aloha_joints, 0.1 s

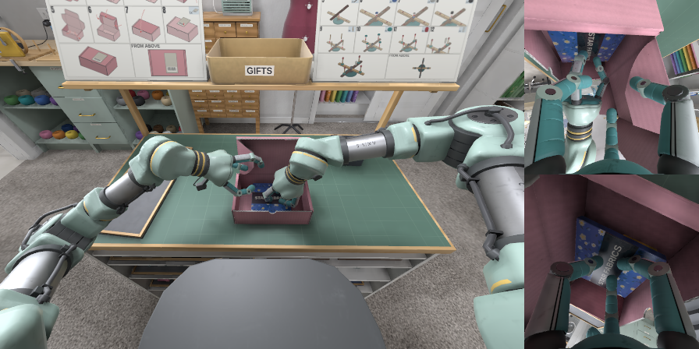R joints 95 29 -109 115 -128 68 83, 484 -47 45, 25 24 -94, -96 19 -20, 26, tips 0 -23 146, 16 9 143, -20 11 146. L joints 50 38 -47 122 -135 75 89, 500 34 138, 38 -73 -58, 78 58 -22, 63, tips 0 38 146, 35 -20 146, -35 -20 147. Torso joints 254. Base. Head 0 46. Camera 102 2 545, 69 0 -72, 0 -100 0
[0.868, 0.656, -0.814, 2.121, -2.361, 1.304, 1.545, 0.45, 0.000, 0.038, 0.146, 0.035, -0.020, 0.146, -0.035, -0.020, 0.147, 1.650, 0.504, -1.906, 1.999, -2.233, 1.189, 1.449, 0.18, 0.000, -0.023, 0.146, 0.016, 0.009, 0.143, -0.020, 0.011, 0.146, 0.254, 0.000, 0.000, 0.000, 0.001, 0.803]

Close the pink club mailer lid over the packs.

[0.896, 0.592, -0.850, 2.072, -2.469, 1.315, 1.586, 0.44, 0.000, 0.037, 0.146, 0.035, -0.020, 0.146, -0.035, -0.020, 0.147, 1.622, 0.507, -1.920, 1.991, -2.252, 1.176, 1.457, 0.40, 0.000, -0.023, 0.146, 0.056, 0.030, 0.150, -0.019, 0.011, 0.146, 0.253, 0.000, 0.000, 0.000, 0.002, 0.803]
